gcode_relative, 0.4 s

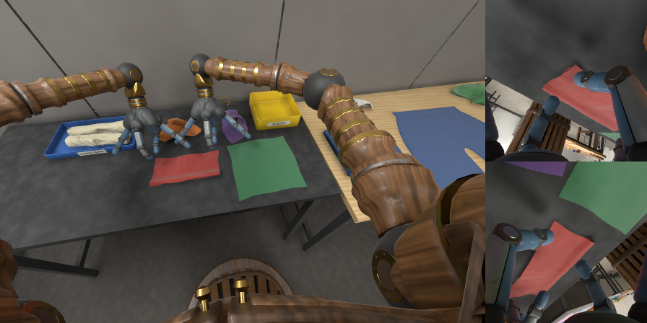R 638 20 66, -50 0 -87, -86 15 49, 55, tips 0 -38 179, 146 0 157, 0 37 179, -146 0 158. L 635 263 57, -50 0 -87, 86 -14 -50, 39, tips 0 30 179, 146 0 158, 0 -29 179, -146 0 158. Base. Head -10 54. Camera 111 -10 648, 57 -10 -81, -17 -99 0

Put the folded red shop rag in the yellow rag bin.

T1 G91 G1 X-4.2 Y-5.5 Z17.4 A-2.4 B-4.8 C-10.3 S84.0
T1 M100 (thumb) 0.0 -8.1 -1.0
T1 M100 (middle) 0.0 7.8 -0.1
T2 G91 G1 X1.5 Y18.0 Z22.7 A0.2 B-3.7 C0.4 S39.9
